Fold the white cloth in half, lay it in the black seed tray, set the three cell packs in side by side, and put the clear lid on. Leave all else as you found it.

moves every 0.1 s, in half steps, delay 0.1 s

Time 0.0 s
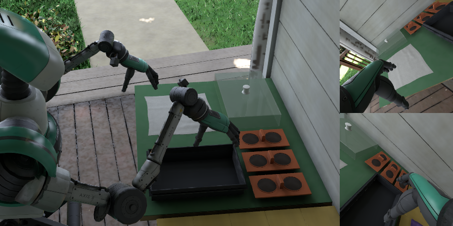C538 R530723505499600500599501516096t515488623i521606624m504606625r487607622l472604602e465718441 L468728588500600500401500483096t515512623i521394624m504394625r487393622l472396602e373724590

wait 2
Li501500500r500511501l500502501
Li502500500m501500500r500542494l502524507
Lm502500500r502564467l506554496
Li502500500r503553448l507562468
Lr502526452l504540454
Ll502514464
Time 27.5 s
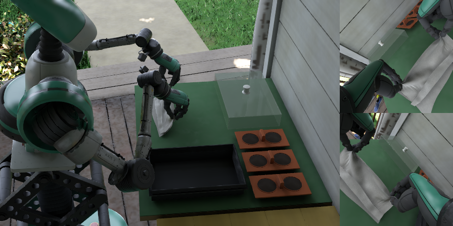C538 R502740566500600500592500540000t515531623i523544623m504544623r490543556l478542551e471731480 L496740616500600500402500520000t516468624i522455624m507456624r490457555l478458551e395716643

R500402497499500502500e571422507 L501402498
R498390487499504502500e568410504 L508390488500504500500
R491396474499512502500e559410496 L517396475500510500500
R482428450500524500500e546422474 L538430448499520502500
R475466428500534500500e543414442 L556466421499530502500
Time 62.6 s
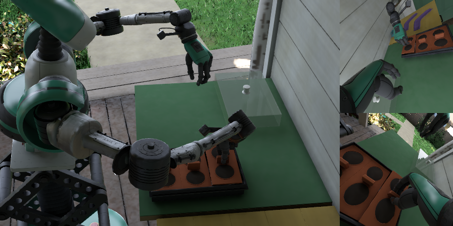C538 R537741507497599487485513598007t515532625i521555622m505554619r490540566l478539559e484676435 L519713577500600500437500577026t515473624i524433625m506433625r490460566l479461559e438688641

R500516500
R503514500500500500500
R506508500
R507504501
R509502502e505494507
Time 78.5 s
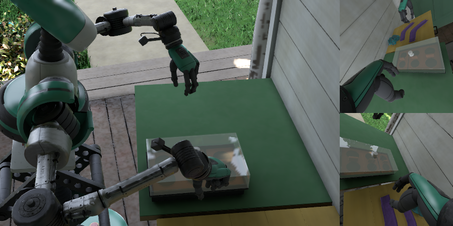C538 R518711445499600500564501577027t515525624i523567626m506568625r490540566l478539559e428682400 L506704551500600500436500577046t515484625i523423626m506423625r490460566l479461559e447685636

hold
hold
hold
hold
hold
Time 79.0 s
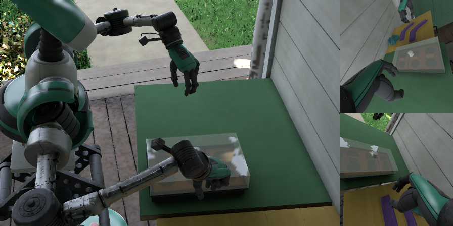C538 R518711445500600500564501577027t515525624i523567626m506568625r490540566l478539559e428682400 L506704551500600500436500577046t515484625i523423626m506423625r490460566l479461559e447685635

hold
hold
hold
hold
hold
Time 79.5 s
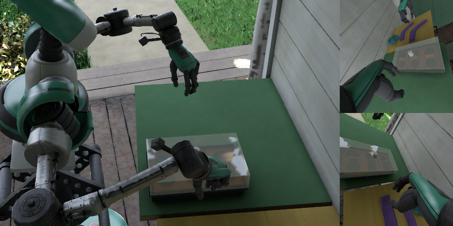C538 R518711445500600500564501577027t515525624i523567626m506568625r490540566l478539559e428682400 L506704551500600500436500577046t515484625i523423626m506423625r490460566l479461559e447685635

done
